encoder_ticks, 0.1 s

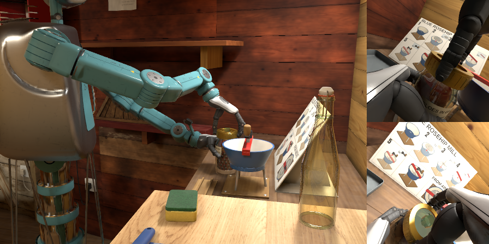R joints 70 -1 -63 55 18 -88 78, 630 -62 159, 0 0 -100, 85 -53 0, 76, tips 14 0 124, 22 92 126, 4 92 125. L joints 51 3 -71 42 85 9 43, 630 -69 77, 26 -90 -34, -96 -28 0, 74, tips 16 -3 125, 21 -91 126, 4 -93 126. Torso joints 362. Base. Camera 219 -1248 462, 20 96 -21, 98 -20 -1
2841,2038,1332,2670,2248,1044,2941,76,14,0,124,22,92,126,4,92,125,2623,2077,1235,2521,3014,2147,2534,74,16,-3,125,21,-91,126,4,-93,126,362,0,0,2048

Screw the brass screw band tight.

2831,2107,1315,2761,2303,1117,2820,81,15,-1,125,22,95,126,4,95,125,2623,2075,1232,2518,3011,2150,2540,59,16,-34,122,21,-71,125,4,-81,125,362,0,0,2048
